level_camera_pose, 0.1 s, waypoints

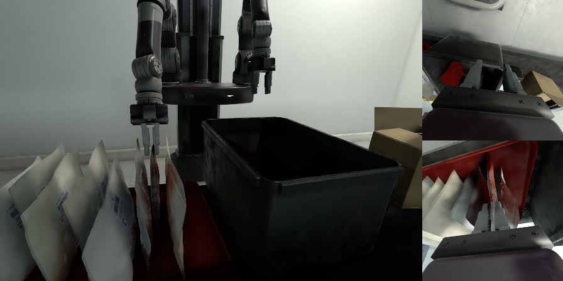R -153 219 538, 9 93 -35, 97 0 23, 14. L 197 84 860, 5 98 -19, 96 0 28, 47. Camera 394, 1 32 95, 100 -3 0
R462555385509593465597500523014 L549521465505598481596500528047

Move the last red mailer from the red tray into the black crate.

R462554385509593464597500524014
